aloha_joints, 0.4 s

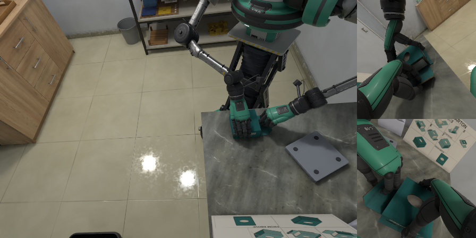R joints 48 14 -83 95 29 -53 44, 364 161 36, -6 13 -99, 72 70 5, 96, tips 17 -22 117, 22 109 122, 4 106 125, -13 104 121, -29 106 101. L joints -43 78 -2 125 68 -16 -20, 291 235 19, 10 -11 -99, -67 73 -14, 8, tips 16 -34 124, 23 -59 124, 6 -56 123, -10 -43 57, -22 -41 52. Torso joints 415. Base. Camera 854 319 834, -35 -43 -83, -65 75 -12
[-0.754, 1.359, -0.034, 2.188, 1.191, -0.279, -0.351, 0.08, 0.016, -0.034, 0.124, 0.023, -0.059, 0.124, 0.006, -0.056, 0.123, -0.010, -0.043, 0.057, -0.022, -0.041, 0.052, 0.833, 0.251, -1.453, 1.665, 0.502, -0.922, 0.769, 1.00, 0.017, -0.022, 0.117, 0.022, 0.109, 0.122, 0.004, 0.106, 0.125, -0.013, 0.104, 0.121, -0.029, 0.106, 0.101, 0.415, 0.000, 0.000, 0.000]

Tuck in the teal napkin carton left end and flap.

[-0.964, 1.634, 0.018, 2.165, 1.385, 0.098, -0.402, 0.66, 0.015, -0.009, 0.124, 0.024, -0.084, 0.125, 0.006, -0.090, 0.124, -0.010, -0.041, 0.065, -0.021, -0.039, 0.059, 0.831, 0.251, -1.457, 1.646, 0.511, -0.907, 0.760, 1.00, 0.013, -0.016, 0.120, 0.022, 0.099, 0.125, 0.004, 0.103, 0.125, -0.012, 0.100, 0.122, -0.028, 0.104, 0.103, 0.415, 0.000, 0.000, 0.000]
